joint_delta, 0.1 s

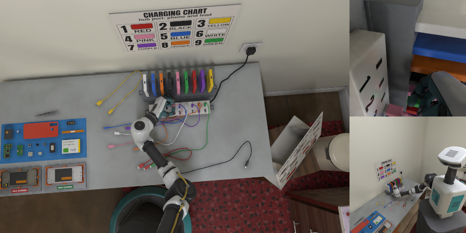R joints -1 36 69 -34 -76 39, 279 -671 888, -60 -60 -53, 67 -74 9, 10, tips 18 29 107, 17 65 108, 6 44 70, -10 41 60, -22 39 55. Torso joints 430. Base. Camera 117 -468 2091, 11 -13 -99, -80 -59 -1

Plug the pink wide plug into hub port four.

R501500499500500500494t500504500i501494500m500500505r500499506l500500505 B500500500
